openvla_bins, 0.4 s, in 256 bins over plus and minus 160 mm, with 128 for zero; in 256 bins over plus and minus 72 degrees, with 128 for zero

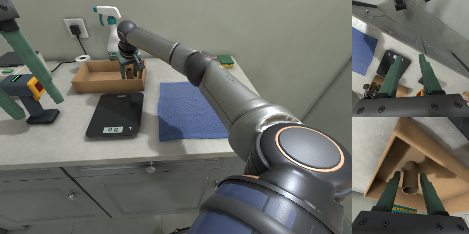R -205 -183 730, -23 38 89, -84 38 -39, 42. L -187 -21 219, -2 63 77, -78 48 -41, 36. Camera 1320, 0 -71 -71

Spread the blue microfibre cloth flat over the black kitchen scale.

128 108 108 128 128 128 135 154 134 176 141 142 146 94
